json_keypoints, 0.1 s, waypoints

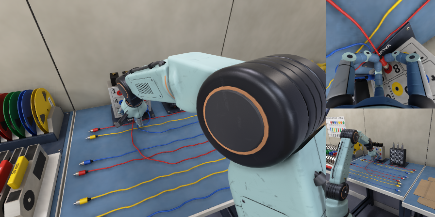R 606 139 38, 46 0 -89, 86 23 45, 9, tips 0 -11 131, 11 11 135, -10 -1 131. Base. Head -18 38. Camera 76 184 488, 75 -24 -62, -31 -95 0
{"arm": {"points": [550.3, 138.9, 144.0, 593.7, 135.4, 31.3, 618.3, 142.0, 44.2], "thumb": [0.0, -11.4, 131.4], "index": [11.4, 10.7, 134.5], "middle": [-9.7, -1.4, 130.5]}, "base": [0.0, 0.0, 0.000], "head": [-0.313, 0.664]}

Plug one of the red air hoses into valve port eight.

{"arm": {"points": [554.4, 138.4, 143.9, 601.6, 136.0, 33.1, 618.8, 140.6, 42.2], "thumb": [0.0, -6.9, 128.8], "index": [1.9, 0.9, 127.0], "middle": [-0.8, 0.9, 126.9]}, "base": [-0.2, -0.1, 0.000], "head": [-0.307, 0.672]}
